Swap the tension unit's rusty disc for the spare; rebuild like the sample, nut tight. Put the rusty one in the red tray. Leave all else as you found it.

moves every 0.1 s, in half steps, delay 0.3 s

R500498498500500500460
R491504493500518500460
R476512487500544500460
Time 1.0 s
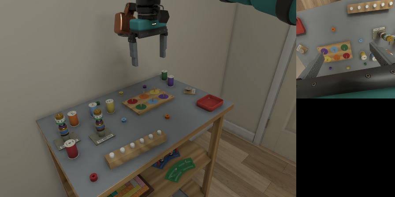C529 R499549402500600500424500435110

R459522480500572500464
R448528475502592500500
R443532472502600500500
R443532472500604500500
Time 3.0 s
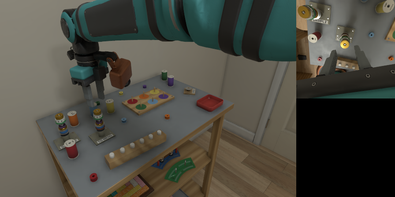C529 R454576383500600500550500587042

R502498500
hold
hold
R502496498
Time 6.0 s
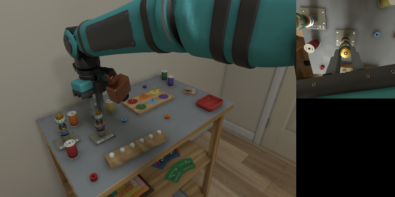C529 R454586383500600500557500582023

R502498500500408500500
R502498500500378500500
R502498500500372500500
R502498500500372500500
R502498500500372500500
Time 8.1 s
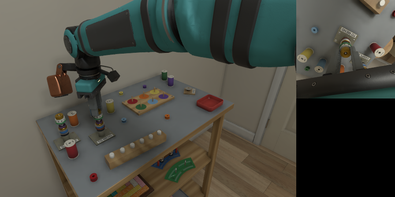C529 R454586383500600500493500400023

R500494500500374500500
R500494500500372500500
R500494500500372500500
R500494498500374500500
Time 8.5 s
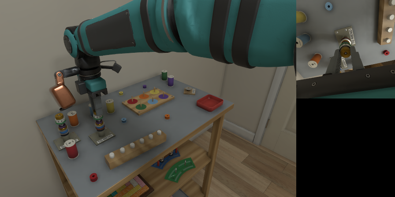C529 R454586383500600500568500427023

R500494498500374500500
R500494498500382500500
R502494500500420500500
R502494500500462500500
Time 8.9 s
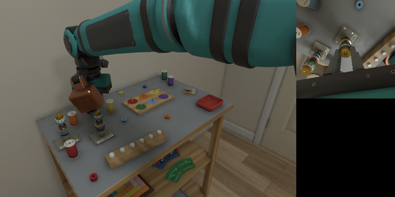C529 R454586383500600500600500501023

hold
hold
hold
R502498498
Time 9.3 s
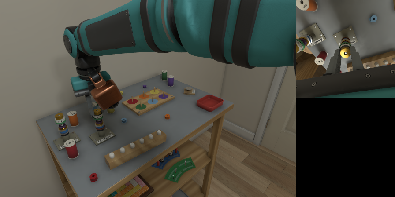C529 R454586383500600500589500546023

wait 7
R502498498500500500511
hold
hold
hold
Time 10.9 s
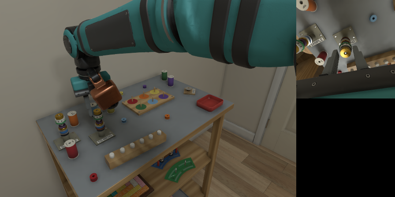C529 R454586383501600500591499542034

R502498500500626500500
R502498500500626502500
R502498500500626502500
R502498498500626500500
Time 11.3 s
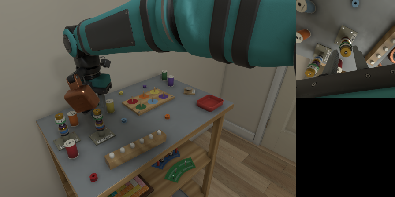C529 R454586383500600500595500470034

R502498498500626500500
R500498498500626500500
R500498498502626502500
R502498498502626500500
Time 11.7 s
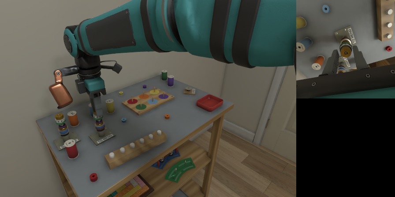C529 R454586383500600500543500410034

R502498498500626500500
R502498500500628500500
R500498500502628502500
R502498498502626500500
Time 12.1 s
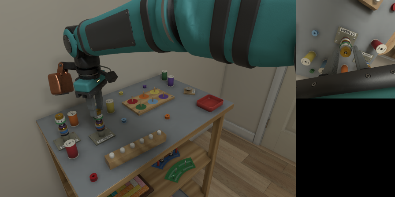C529 R454586383501600500462500407034

R502498498500626500500
R502498498500626500500
R500498500500626500500
R500498498502626500500
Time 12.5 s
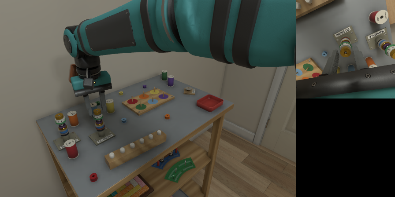C529 R454586383500600500406500465034

R500498498502626500500
R502498498500626500500
R502498498500626500500
R502498500500626500500
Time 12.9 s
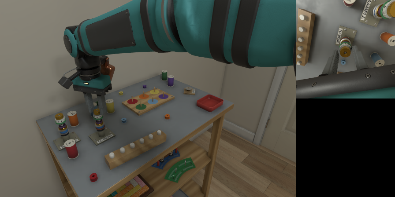C529 R454586383500600500411500546034

R500498500500626500500
R502498500500626500500
R502498498500626500500
R502498498500620500500
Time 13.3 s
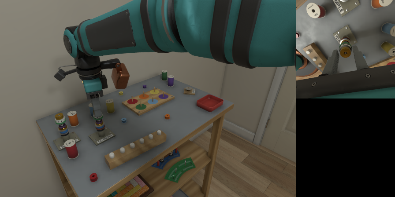C529 R454586383500600500473500596034

R500498498500582500500
hold
hold
hold
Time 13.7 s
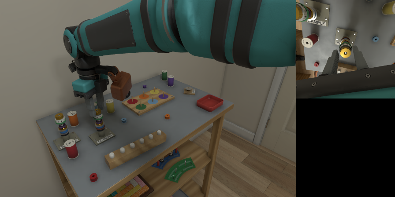C529 R454586383500600500550500587034

R502498500500500500483
hold
hold
hold
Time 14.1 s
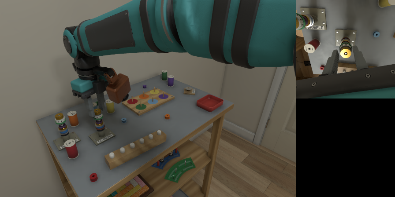C529 R454586383500600500557500582032

R502498498500492500500
R502498498500454500490
R502498498500410500500
R502496498500382500500
R502496500500374500500
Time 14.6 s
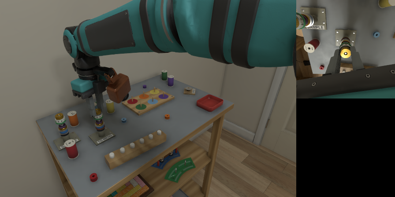C529 R454586383500600500554500584024

R502496500500374500500
R502496500500374500500
R502496500500374500500
R502496500500374500500
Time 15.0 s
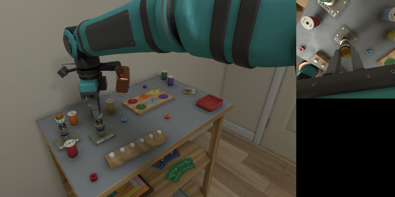C529 R454586383500600500483500598024

R502496500500374500500
R502496500500374500500
R502496500500374500500
R502496500500374500500
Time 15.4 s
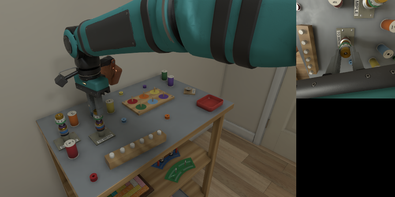C529 R454586383500600500416500554024

R502496500500374500500
R500496500502372500500
R500496500502372500500
R500494500502374500500
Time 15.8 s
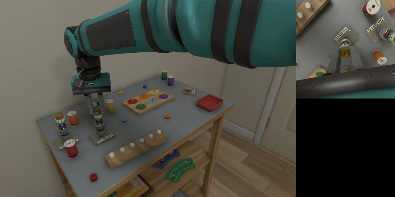C529 R454586383500600500403500475024

R500494500500374500500
R500494500502374500500
R500494500502374500500
R500494500502374500500
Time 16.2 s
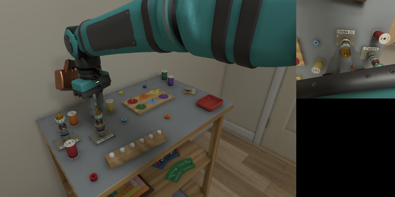C529 R454586383500600500453500412024

R500494500500374500500
R500494500500374500500
R500494500500374500500
R500494498502372500500
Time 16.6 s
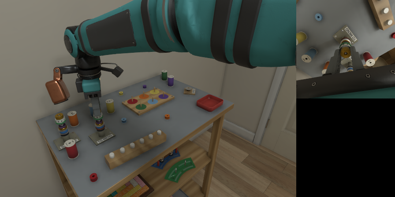C529 R454586383500600500533500406024

R500494498502372500500
R500494498500374500500
R500494498500374500500
R502494498500382500500
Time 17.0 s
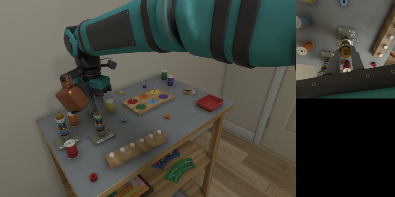C529 R454586383500600500592500461024

R502494498500420500500
R502494498500462500500
hold
hold
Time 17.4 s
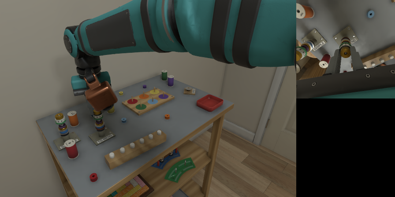C529 R454586383500600500592500538024

hold
R502498498
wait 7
R502498498500500500510
hold
hold
R500498500
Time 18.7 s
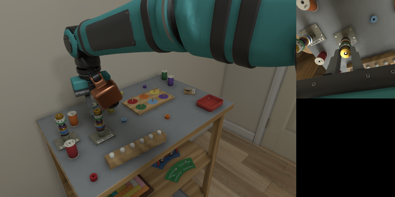C529 R454586383500600500589500546024

R500498500500510500500
R502496500500546500500
R502494498500586500500
R502494498500612500500
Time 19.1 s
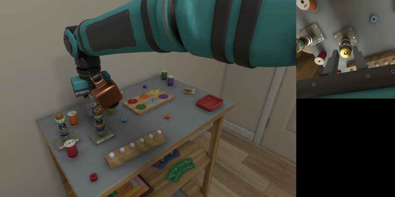C529 R454586383500600500589500546034

R502496498500622500500
R502498500500626500500
R502498500500626502500
R500498500500626502500
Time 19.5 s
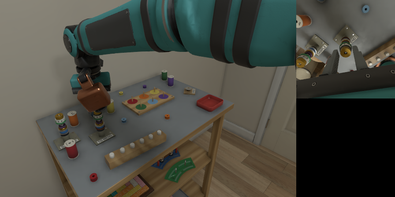C529 R454585383500600500600500502034

R502498498500626500500
R502498498500626500500
R502498498500626500500
R502498498502626502500
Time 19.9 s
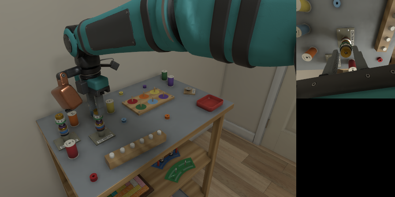C529 R454585383500600500570500428034

R500498498502626500500
R500498498502626500500
R500498500500628500500
R502498500500628502500
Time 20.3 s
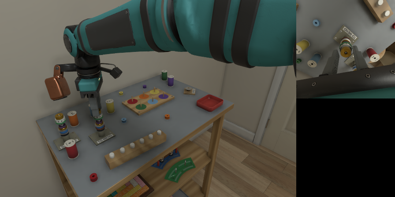C529 R454585383500600500495500400034

R502498498500626502500
R502498498502626500500
R502498498502626500500
R502498500500626500500
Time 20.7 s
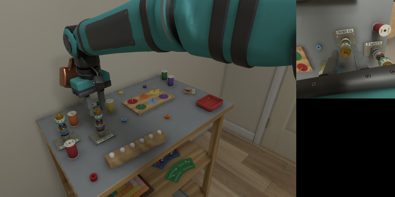C529 R454586383500600500422500437034

R502498498500626500500
R500498498500626500500
R500498498500626500500
R500498500500626500500
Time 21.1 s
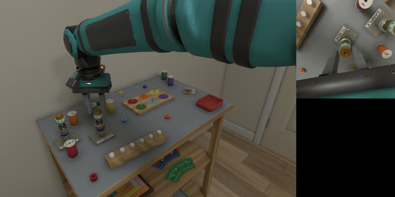C529 R454586383500600500401500514034

R502498500500626500500
R502498498500626500500
R502498498500626500500
R502498498500626500500
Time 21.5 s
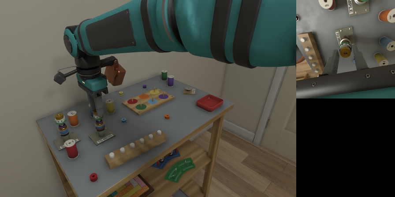C529 R454586383500600500443500582034

R500498500500622500500
R500498500500586500500
hold
R502498498500510500500
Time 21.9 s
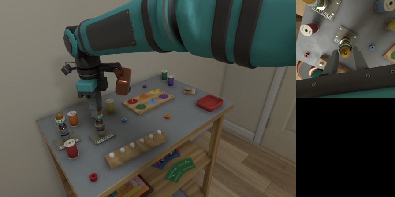C529 R454586383500600500522500597034

hold
hold
R502498500500498500484
hold
